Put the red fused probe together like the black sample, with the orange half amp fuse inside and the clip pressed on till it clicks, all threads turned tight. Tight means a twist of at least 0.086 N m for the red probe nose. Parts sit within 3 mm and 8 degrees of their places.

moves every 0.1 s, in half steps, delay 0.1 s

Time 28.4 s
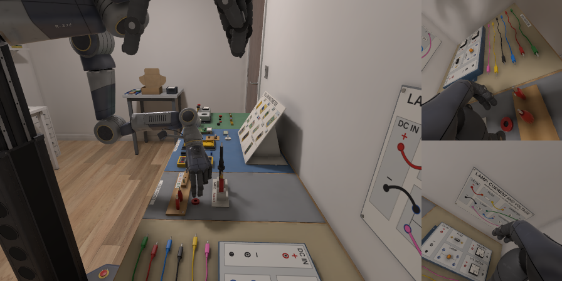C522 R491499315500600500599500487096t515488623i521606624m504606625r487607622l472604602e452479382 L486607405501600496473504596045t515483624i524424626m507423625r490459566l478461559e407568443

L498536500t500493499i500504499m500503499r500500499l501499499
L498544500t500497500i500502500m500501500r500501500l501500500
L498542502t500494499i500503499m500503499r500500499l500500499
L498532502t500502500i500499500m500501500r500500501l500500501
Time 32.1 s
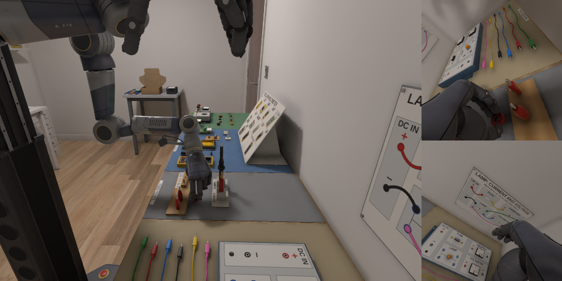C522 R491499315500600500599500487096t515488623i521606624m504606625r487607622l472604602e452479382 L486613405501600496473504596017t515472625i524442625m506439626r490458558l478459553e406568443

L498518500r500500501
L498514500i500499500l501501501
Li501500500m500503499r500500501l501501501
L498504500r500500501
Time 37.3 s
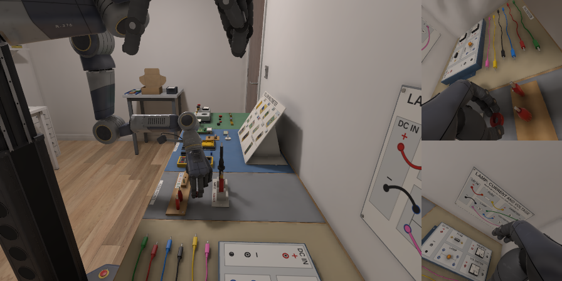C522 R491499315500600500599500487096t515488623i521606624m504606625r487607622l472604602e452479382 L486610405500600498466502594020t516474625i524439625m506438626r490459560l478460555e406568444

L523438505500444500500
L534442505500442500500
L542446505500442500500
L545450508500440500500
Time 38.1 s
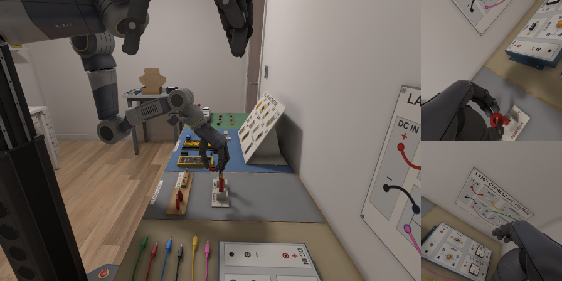C522 R491499315500600500599500487096t515488623i521606624m504606625r487607622l472604602e452479382 L503586408501600499406501535020t516474625i524439625m506438626r490459560l478460555e411568442

L530486505500454500500
L512512503500468500500
L502514500500484500500
L498504500
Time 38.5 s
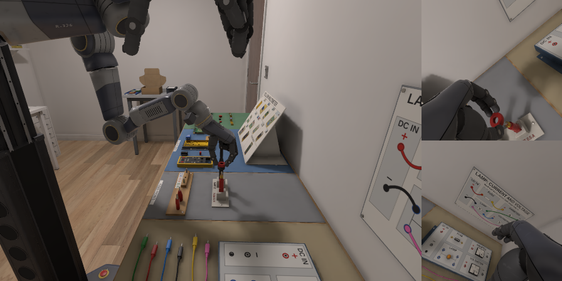C522 R491499315500600500599500487096t515488623i521606624m504606625r487607622l472604602e452479382 L509585409501600500400501505020t516474625i524439625m506438626r490459560l478460555e417567439

L498500500500500498500
hold
hold
L498512502
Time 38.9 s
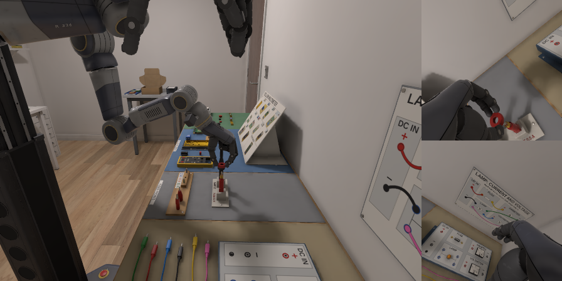C522 R491499315500600500599500487096t515488623i521606624m504606625r487607622l472604602e452479382 L509585409502600500400502505020t516474625i524439625m506438626r490459560l478460555e417567439

L498526502
L498532502
L498530500
L498522500
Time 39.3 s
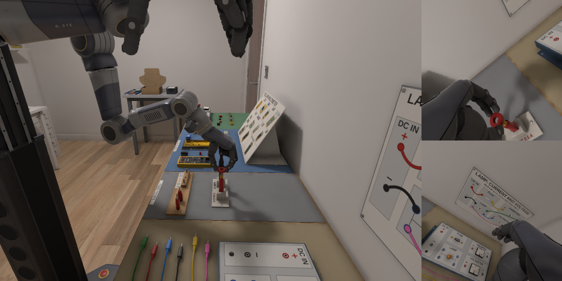C522 R491499315500600500599500487096t515488623i521606624m504606625r487607622l472604602e452479382 L509591409502600500400502505020t516474625i524439625m506438626r490459560l478460555e415567440

L498512500
L498508500
L498506500
L498506500
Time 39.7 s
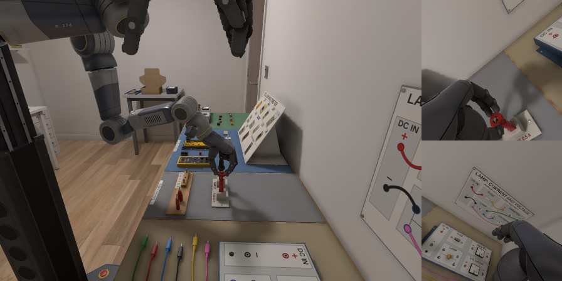C522 R491499315500600500599500487096t515488623i521606624m504606625r487607622l472604602e452479382 L509594409502600500400502505020t516474625i524439625m506438626r490459560l478460555e414567441

L498504500
L498502502
hold
hold
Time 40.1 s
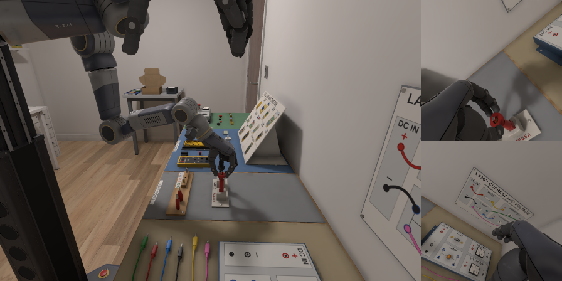C522 R491499315500600500599500487096t515488623i521606624m504606625r487607622l472604602e452479382 L509595409502600500400502505020t516474625i524439625m506438626r490459560l478460555e413567441

L498498500
hold
L498504500
L498512500
L498514500
L498512500
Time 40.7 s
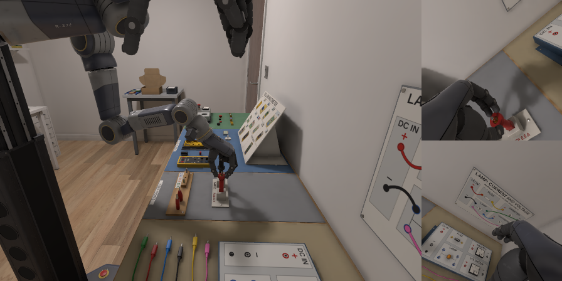C522 R491499315500600500599500487096t515488623i521606624m504606625r487607622l472604602e452479382 L509596409502600500400502505020t516474625i524439625m506438626r490459560l478460555e413567441

L498510500
L498506500
hold
hold
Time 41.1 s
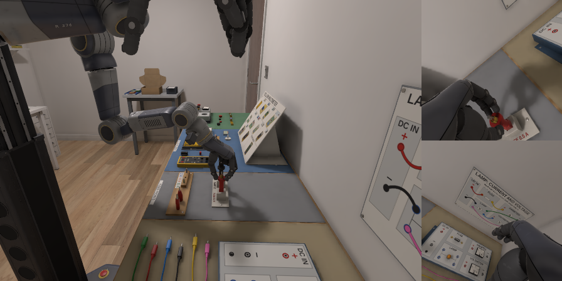C522 R491499315500600500599500487096t515488623i521606624m504606625r487607622l472604602e452479382 L509598409502600500400502505020t516474625i524439625m506438626r490459560l478460555e412567441

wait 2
Lt500496499i500501500m500503499r500500501
Lt500499500i500501500m500501500r500500501
Lt500501500i500499500m500499500r500500499
Lt500502500i500498500m500497500r500500499
Lt500503500i500496500m500496500
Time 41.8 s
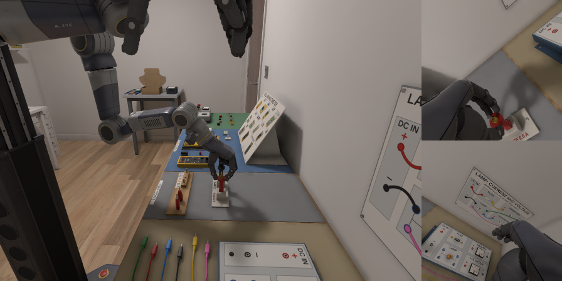C522 R491499315500600500599500487096t515488623i521606624m504606625r487607622l472604602e452479382 L509598409502600500400502505022t516475625i524439625m506438626r490459561l478460555e412567441

Lt500504500i500494500m500495500
Lt500505500i500490500m500491500r500500502l500500502
Lt499502500m500493500r500500503
Lr500499503
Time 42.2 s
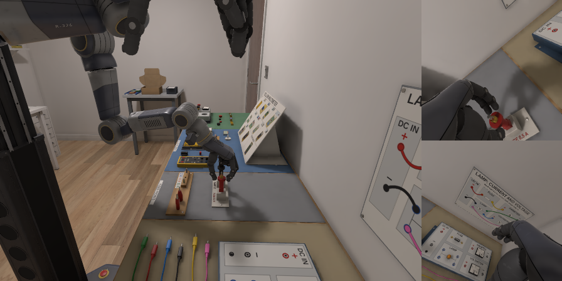C522 R491499315500600500599500487096t515488623i521606624m504606625r487607622l472604602e452479382 L509598409502600500400502505033t516479625i524432625m506431626r490459561l478460556e412567441

Lr500500502l500500502
L498494500t500499499r500500502
L498480500
L496464499r500501501l501501501
